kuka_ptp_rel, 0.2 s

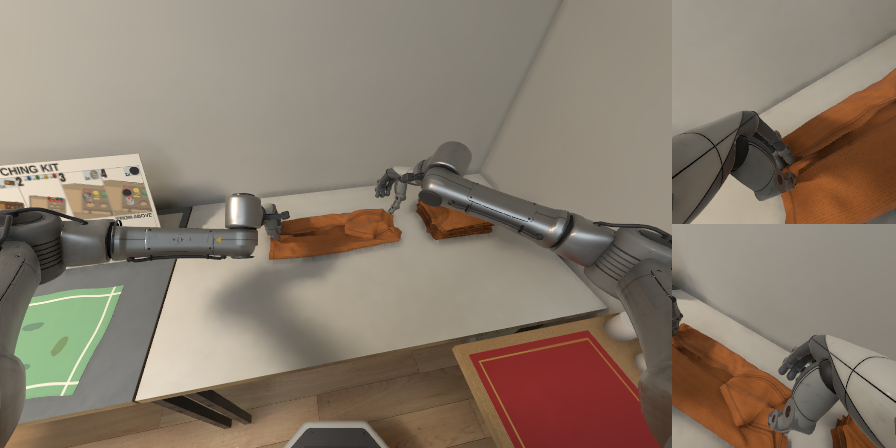R joints 51 50 -55 102 52 -53 49, 714 -147 134, -4 26 -97, 95 31 5, 54, tips 13 16 134, 25 86 135, 7 86 135, -11 87 131. L joints 59 53 -86 106 26 -59 101, 674 184 37, 2 -14 -99, -99 -17 0, 12, tips 16 -33 134, 25 -61 135, 6 -63 135, -12 -62 131. Torso joints 722. Base. Head 0 46. Camera 137 0 641, 69 0 -72, 0 -100 0

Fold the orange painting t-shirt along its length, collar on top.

R: GRIP(54.5)
L: PTP_REL {A1 -0.70, A2 -0.60, A3 -0.02, A4 -0.89, A5 -0.74, A6 0.41, A7 0.10}
L: GRIP(8.8)
L: SET_thumb({thumb_x 0.2, thumb_y -1.2, thumb_z 0.0})
